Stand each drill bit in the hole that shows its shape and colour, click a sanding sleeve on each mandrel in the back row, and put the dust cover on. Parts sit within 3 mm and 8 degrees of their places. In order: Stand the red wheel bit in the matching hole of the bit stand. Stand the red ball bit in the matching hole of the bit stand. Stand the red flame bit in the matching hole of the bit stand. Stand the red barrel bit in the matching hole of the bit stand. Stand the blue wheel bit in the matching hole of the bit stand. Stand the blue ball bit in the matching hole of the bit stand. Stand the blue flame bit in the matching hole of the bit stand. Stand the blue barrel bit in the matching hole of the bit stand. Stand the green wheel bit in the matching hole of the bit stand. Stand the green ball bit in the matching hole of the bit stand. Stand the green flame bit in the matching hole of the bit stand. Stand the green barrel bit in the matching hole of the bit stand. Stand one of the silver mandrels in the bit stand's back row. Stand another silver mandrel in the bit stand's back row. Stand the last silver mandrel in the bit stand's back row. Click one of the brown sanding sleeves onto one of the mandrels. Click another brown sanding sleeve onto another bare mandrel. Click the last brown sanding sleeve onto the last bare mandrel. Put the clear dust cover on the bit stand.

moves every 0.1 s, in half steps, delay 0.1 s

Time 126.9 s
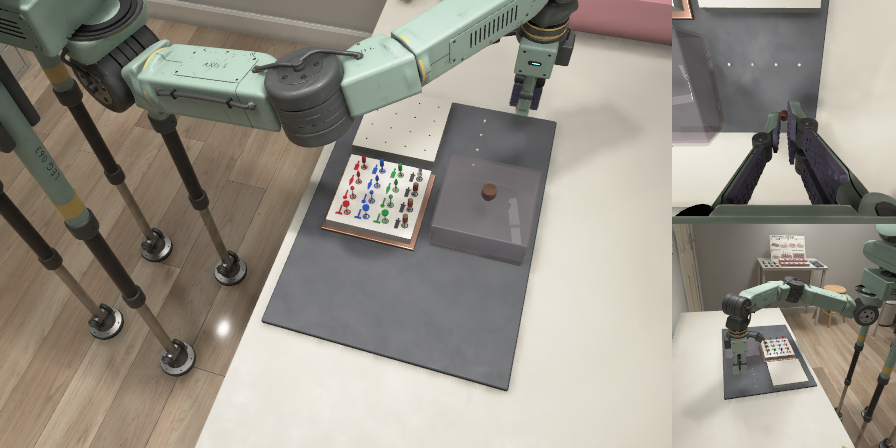C557 R565690426501600500531500595007e487641387

R397496439
R399500438
R402504441e414490427
R407504444
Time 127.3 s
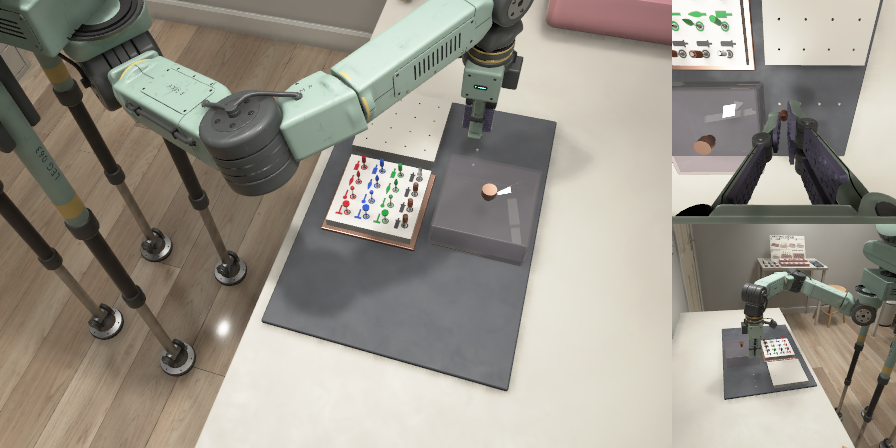C557 R544689414501600500531500595007e470639367

R416506449
R434508461
R454510472
R472510483
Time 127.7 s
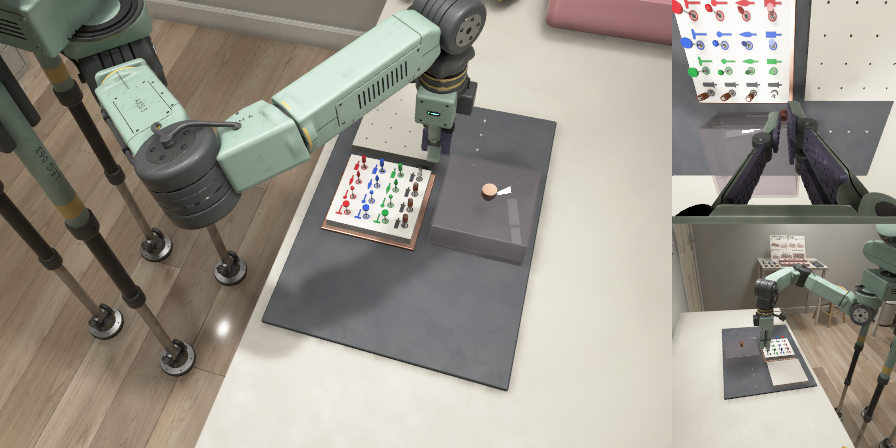C557 R528690404501600500531500595007e454638356

R487508491
hold
hold
hold
R500512500
